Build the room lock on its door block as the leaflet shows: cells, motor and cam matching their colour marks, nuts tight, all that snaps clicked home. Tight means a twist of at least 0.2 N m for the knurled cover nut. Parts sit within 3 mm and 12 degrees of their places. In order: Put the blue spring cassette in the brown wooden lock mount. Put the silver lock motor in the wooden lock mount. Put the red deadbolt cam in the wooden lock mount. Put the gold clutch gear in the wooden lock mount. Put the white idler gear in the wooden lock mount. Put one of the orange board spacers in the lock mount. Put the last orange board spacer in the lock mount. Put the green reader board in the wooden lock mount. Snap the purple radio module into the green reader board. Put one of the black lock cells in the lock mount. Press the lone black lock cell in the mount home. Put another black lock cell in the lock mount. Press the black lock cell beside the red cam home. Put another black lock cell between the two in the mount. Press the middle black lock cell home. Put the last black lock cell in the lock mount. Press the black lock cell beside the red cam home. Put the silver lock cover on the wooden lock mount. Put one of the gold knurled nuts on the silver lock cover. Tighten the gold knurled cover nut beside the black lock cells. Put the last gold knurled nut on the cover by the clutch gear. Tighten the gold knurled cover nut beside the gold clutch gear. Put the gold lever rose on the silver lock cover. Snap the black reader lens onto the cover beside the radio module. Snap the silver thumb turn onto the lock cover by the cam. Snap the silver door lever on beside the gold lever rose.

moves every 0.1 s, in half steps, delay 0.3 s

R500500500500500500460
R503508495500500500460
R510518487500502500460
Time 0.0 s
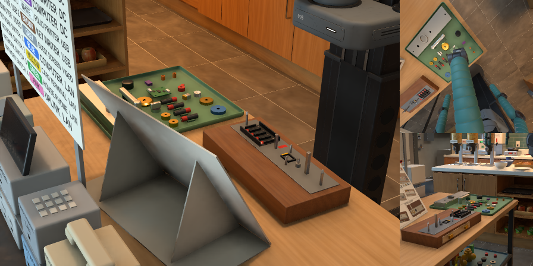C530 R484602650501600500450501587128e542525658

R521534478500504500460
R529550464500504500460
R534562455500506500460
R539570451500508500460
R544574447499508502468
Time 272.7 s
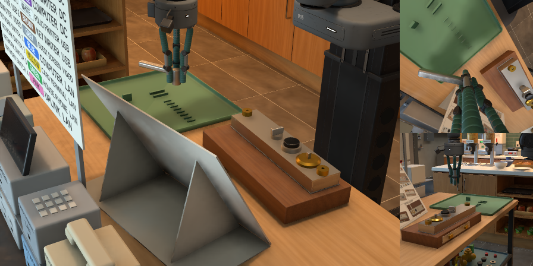C530 R491647580500600500584500554021e535542605

R575500431500464500500
R577498432501464498500
R578498430499464497500
R576500429498466499500
R576500429499466502500
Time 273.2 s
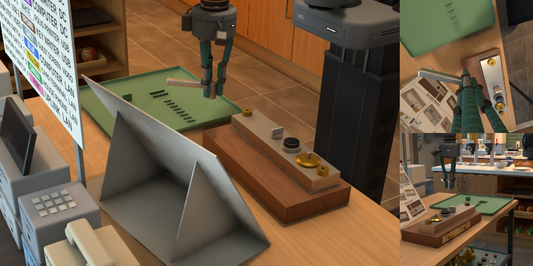C530 R513647561499600500560500580021e549540595

R578498430500468500500
R578498430498470499500
R577500432498472499500
R577502432500474500500
R578504430500476500500
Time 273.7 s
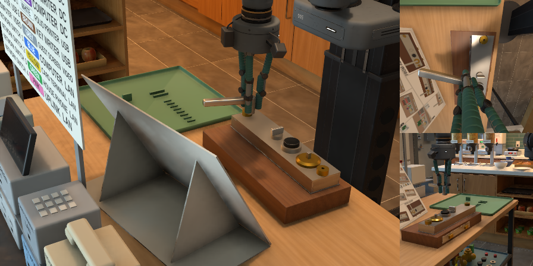C530 R534647542500600501530499595021e561541584

R569510437497482501500
R560514445497490501500
R543516461498496499500
R526518476498498499500
R512516488
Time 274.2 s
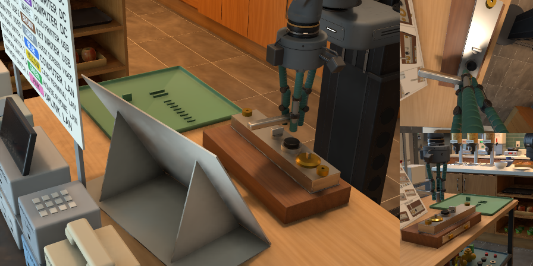C530 R555648524500600501507499600021e572547573

R502508497
hold
hold
hold
hold
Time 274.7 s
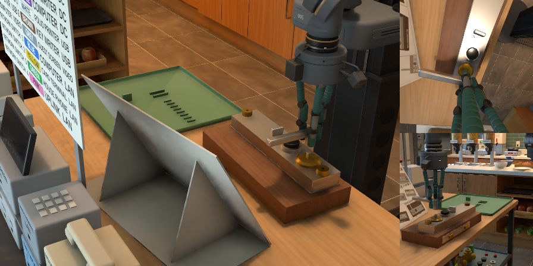C530 R562652518500600500505500600021e576551568

R500510500
R502522501
R502526501
R502520501
R502514501
R500510500
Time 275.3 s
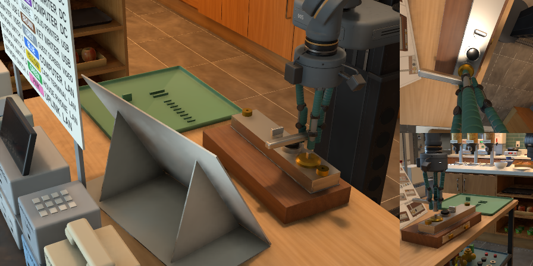C530 R562655518500600500505500600021e576552567

hold
hold
hold
R500504500
R500510500
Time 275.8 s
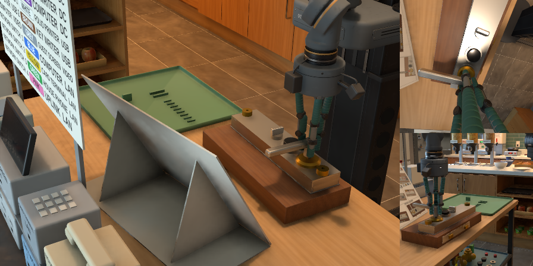C530 R562659518500600500505500600021e576554566

R500510500
R500508500
hold
hold
R500510500
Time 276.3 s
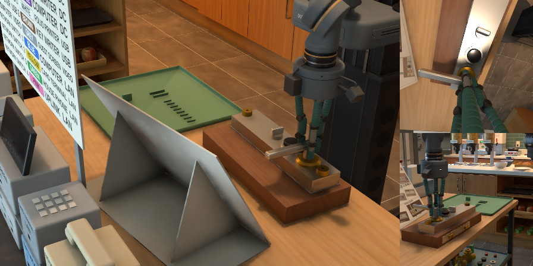C530 R562660518500600500505500600021e575555566

R500516500
R500520500
R500524500
R500524500
hold
R500526500
